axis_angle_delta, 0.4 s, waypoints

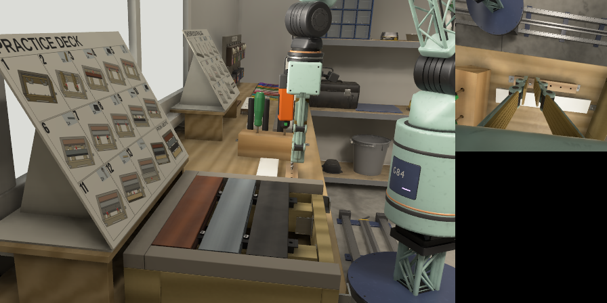R 605 97 68, 0 0 -100, 49 87 0, 17. Base. Camera 1185 1057 388, -35 -89 -28, -93 36 3

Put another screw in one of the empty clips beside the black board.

position: 0.1 -0.1 -2.2; rotation: -0.57 -0.45 -0.69 0.1
base: 0.0 0.0 0.0
